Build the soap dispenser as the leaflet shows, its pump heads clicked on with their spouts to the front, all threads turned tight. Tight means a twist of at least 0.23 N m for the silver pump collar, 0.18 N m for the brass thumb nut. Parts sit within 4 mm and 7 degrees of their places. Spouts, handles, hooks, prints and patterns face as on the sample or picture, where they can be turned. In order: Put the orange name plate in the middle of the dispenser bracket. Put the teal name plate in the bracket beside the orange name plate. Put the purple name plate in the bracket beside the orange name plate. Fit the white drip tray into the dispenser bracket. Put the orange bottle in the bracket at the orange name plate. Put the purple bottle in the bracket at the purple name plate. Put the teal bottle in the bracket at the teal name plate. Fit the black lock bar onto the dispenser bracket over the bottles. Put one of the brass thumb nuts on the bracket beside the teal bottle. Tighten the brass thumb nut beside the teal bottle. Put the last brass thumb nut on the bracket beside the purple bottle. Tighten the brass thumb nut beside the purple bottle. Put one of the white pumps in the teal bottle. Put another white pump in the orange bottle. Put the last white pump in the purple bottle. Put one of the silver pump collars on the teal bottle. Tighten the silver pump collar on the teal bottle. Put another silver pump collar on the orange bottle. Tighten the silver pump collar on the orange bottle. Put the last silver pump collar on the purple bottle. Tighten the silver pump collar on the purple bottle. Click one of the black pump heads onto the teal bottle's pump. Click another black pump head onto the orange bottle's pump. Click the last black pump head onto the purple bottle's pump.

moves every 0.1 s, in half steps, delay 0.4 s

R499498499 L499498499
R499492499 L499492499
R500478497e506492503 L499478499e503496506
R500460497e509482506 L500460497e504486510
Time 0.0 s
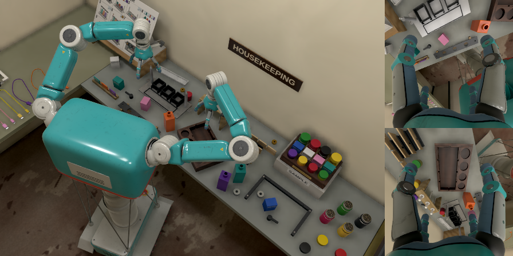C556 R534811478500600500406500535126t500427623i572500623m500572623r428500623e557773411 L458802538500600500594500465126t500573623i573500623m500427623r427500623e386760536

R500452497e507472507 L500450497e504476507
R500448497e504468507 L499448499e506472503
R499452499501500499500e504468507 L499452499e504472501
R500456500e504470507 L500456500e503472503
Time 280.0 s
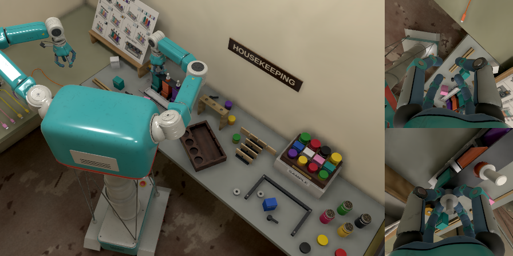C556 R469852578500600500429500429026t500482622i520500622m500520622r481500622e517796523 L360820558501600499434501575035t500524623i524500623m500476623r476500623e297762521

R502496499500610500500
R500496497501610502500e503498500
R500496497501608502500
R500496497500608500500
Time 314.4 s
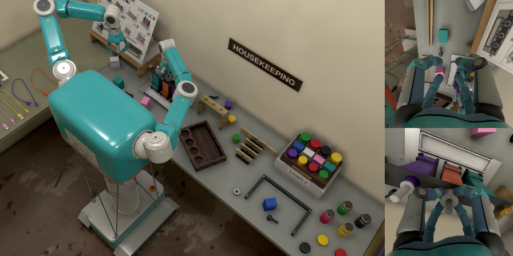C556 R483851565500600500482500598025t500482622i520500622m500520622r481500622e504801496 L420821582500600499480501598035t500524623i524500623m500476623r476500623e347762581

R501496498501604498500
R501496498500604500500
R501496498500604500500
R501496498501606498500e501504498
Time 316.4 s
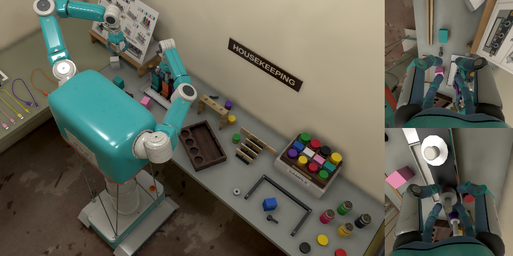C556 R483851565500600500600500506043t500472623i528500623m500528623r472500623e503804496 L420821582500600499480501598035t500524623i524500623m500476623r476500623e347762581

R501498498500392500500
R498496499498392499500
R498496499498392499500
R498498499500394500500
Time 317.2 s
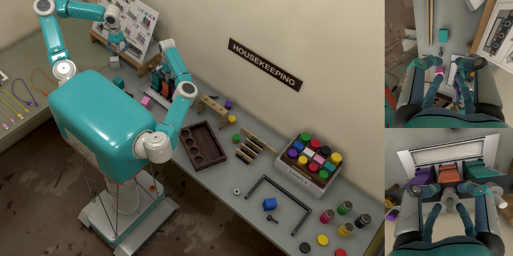C556 R483851565500600500488500599044t500471623i529500623m500529623r471500623e504801496 L420820582500600499480501598035t500524623i524500623m500476623r476500623e347762581

R501498498500394500500t500505500i495500500m500495500r504500500
R501498498500392500500t500505500i495500500m500495500r505500500
R498496499500420500500t500505500i495500500m500495500
R498496499500462500500t500504499i494500498m500493498r507500498
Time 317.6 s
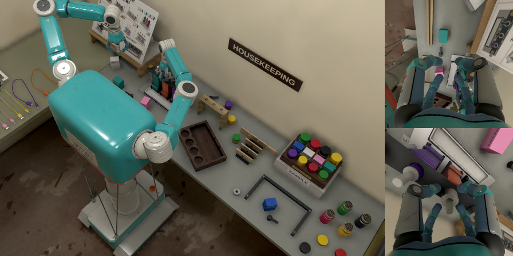C556 R483851565500600500414500551037t500475623i525500623m500526623r476500623e504799496 L420820582500600499480501598035t500524623i524500623m500476623r476500623e347762581

Rt500511494i482500491m500481491r519500491
R499498497500498500500t500513493i480500489m500479489r521500489
Rt500511494i482500491m500481490r519500490
Rt500508496i487500494m500486493r514500493
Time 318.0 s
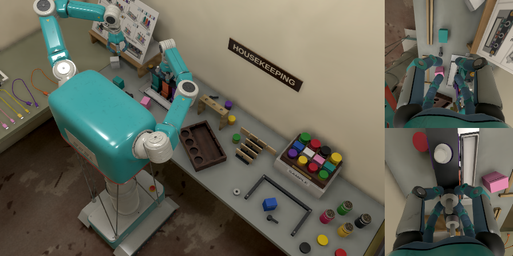C556 R483851565500600500400500496029t500480623i521500623m500522624r479500623e505799496 L420821582500600499480501598035t500524623i524500623m500476623r476500623e347762581

Rt500509495i484500492m500483491r517500491
R499496497500528500500t500510495
R499496497500572500500i483500492m500482491r518500491
R499496497500600500500t500512494i480500490m500480489r521500489e502496501
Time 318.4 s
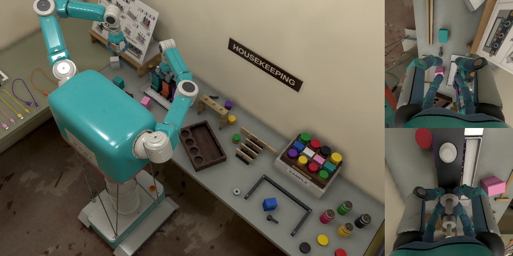C556 R483851565500600500400500495026t500481622i520500622m500520623r481500622e505799496 L420821582500600499480501598035t500524623i524500623m500476623r476500623e347762581

R499496497500606500500i481500490r520500489
R501496498500608500500
R499496497500608500500m500481490
R499496497500608500500
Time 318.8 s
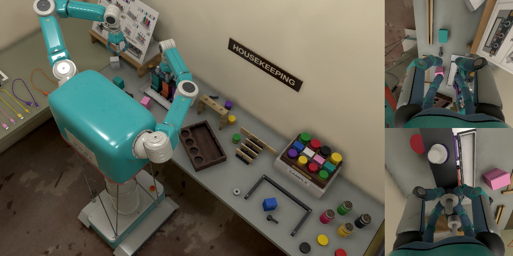C556 R483851565500600500408500540026t500481622i520500622m500520622r481500622e505799496 L420821582500600499480501598035t500524623i524500623m500476623r476500623e347762581

R499496497500606500500
R499496497500608500500
R499496497500608500500
R499496497500606500500
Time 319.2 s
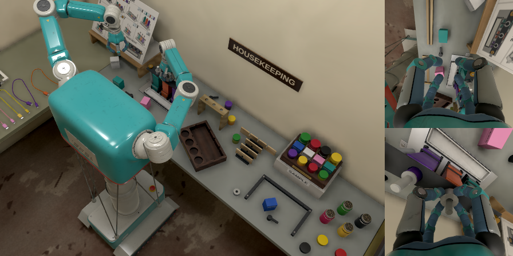C556 R483852565500600500457500590025t500481622i520500622m500520622r481500622e505801496 L420821582500600499480501598035t500524623i524500623m500476623r476500623e347762581

R499496497500608500500e499500502
R499494497500608500500
R499494497501608498500
R499496497500608500500t500513494i479500489m500479489r521500488
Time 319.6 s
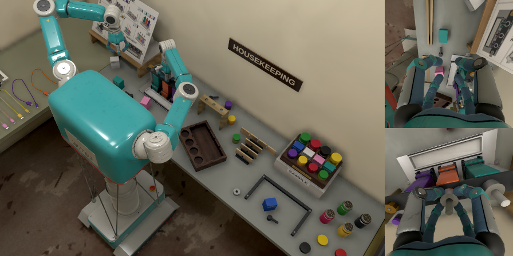C556 R483852565500600500546500589025t500481622i520500622m500520622r481500622e504803496 L420821582500600499480501598035t500524623i524500623m500476623r476500623e347762581

R498496499500608500500t500515492i476500487m500476486r524500486
R500494500500608500500t500517491i474500484m500474484r527500483
R501494498500606500500
R499496497501608498500t500508496i487500494m500487494r514500494e497504501
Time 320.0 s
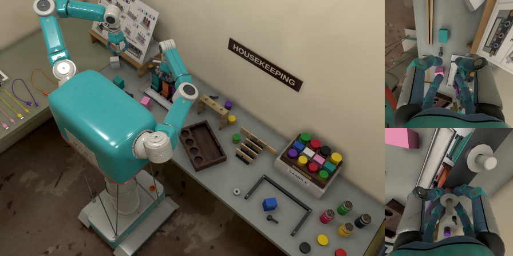C556 R483852565500600500593500537025t500481622i520500622m500520622r481500622e504804496 L420821582500600499480501598035t500524623i524500623m500476623r476500623e347762581

R498494499501608498500t500499500i500500501m500501500r499500500
R501494498500580500500t500498500i502500500m500502500r498500500
R501496498500538500500t500497500i503500500m500503500r497500500
R499496497500484500500t500497500i503500500m500503500r497500500
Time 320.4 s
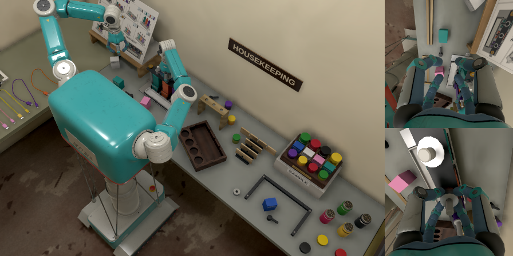C556 R483852565500600500585500448025t500481622i520500622m500520622r481500622e502806496 L420820582500600499480501598035t500524623i524500623m500476623r476500623e347762581

R499496497500432500500t500494500i506500500m500506500r493500500
R498498499500404500500t500494500
R498498499500396500500t500495500i505500500m500505500
R500496500500398500500t500498501
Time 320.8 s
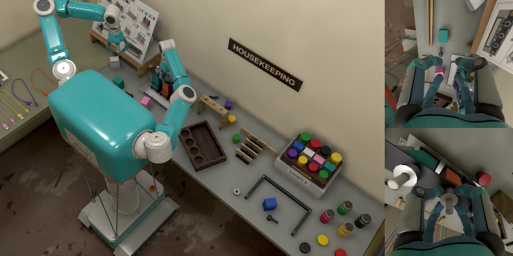C556 R483852565500600500567500425032t500478622i523500623m500523623r478500623e502806496 L420821582500600499480501598035t500524623i524500623m500476623r476500623e347762581

R500496500500396500500t500499501e506486501
R499498497500396500500r499500500
R499498497500398500500
R498496499500398500500
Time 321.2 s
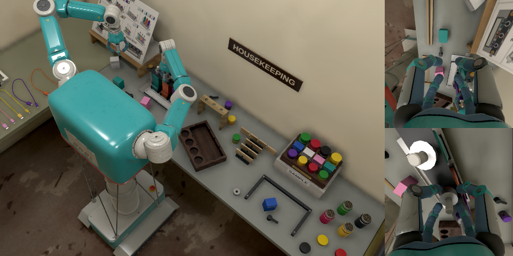C556 R483852565500600500598500482043t500472622i528500623m500528623r472500623e502805496 L420821582500600499480501598035t500524623i524500623m500476623r476500623e347762581

R498496499500396500500
R499498497500396500500
R499498497500396500500
R500498500500398500500
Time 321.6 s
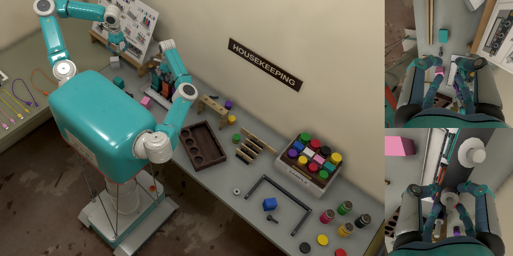C556 R483852565500600500582500557045t500471623i529500623m500529623r471500623e503803496 L420820582500600499480501598035t500524623i524500623m500476623r476500623e347762581

R500498500500396500500e501488503
R499496497500396500500
R499496497500396500500t500501500
R499498497500396500500t500505500i492500500m500492500r509500500
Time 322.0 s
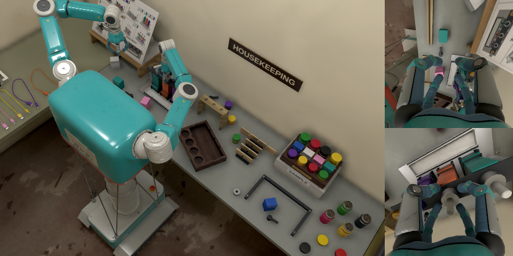C556 R483852565500600500508500600045t500471623i529500623m500529623r471500623e504802496 L420820582500600499480501598035t500524623i524500623m500476623r476500623e347762581

R498498499500398500500i490500500m500490500r510500500
R500496500500396500500t500505500i494500500m500494500r505500500
R498498499500396500500t500505500i495500500m500495500r505500500
R499498497500422500500t500503500i499500500m500499500r501500500
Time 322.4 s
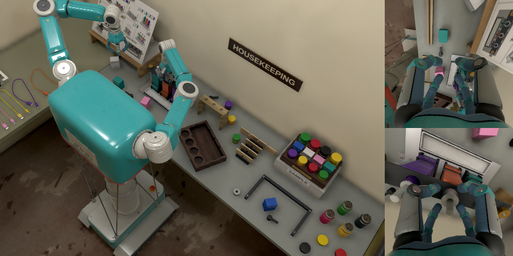C556 R483852565500600500442500582044t500472623i529500623m500529623r471500623e505800496 L420820582500600499480501598035t500524623i524500623m500476623r476500623e347762581

R499496497500462500500t500508497i488500495m500488495r513500495
R498496499500514500500t500514492i478500488m500477488r523500487e500492500
R498498499501560498500t500511494i481500490m500481490r520500490
R501496498501584498500t500509495i483500492m500483492r518500491
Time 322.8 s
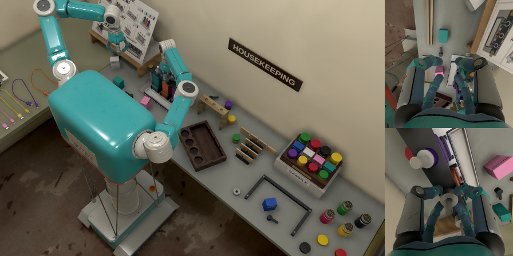C556 R483852565500600500402500519030t500478623i521500623m500522623r479500623e505800496 L420821582500600499480501598035t500524623i524500623m500476623r476500623e347762581

R499496497500590500500t500510495i482500491m500482491r519500490
R499496497500592500500t500517491i473500484m500473484r528500483
R499496497500592500500t500518490i472500482m500471482r530500481
R501496498500592500500t500518489i471500481m500471481r530500480
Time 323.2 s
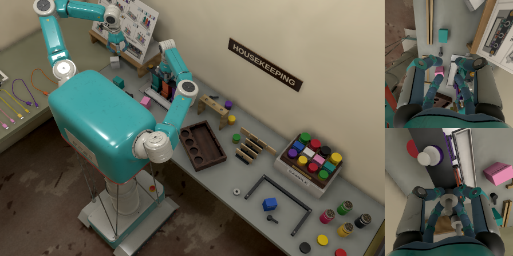C556 R483852565500600500408500539026t500481622i519500622m500520622r480500622e505799496 L420820582500600499480501598035t500524623i524500623m500476623r476500623e347762581

R501494498500590500500
R501494498500592500500e499502502
R499496497500592500500t500520487i468500477m500468477r533500476
R499494497501582498500t500523485i465500473m500465473r536500472
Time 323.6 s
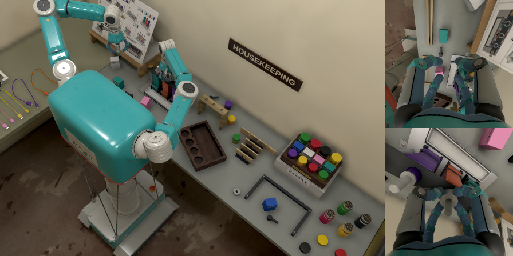C556 R483852565500600500454500589025t500481622i519500622m500519622r481500622e504801496 L420821582500600499480501598035t500524623i524500623m500476623r476500623e347762581

R501494498501566498500t500525483i462500469m500462469r539500468
R501494498500558500500
R499496497500492500500
hold
